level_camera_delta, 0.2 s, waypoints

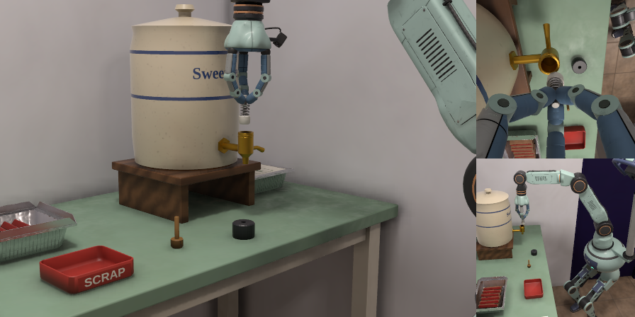R 16 121 1294, -3 100 -2, 18 -2 -98, 2, tips 0 -8 146, 7 4 146, -9 5 146. Base. Camera 1202, 0 19 98, 100 0 0

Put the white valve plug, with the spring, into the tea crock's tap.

R501504512500500500517t500519487i475486479m526485479 B500500500
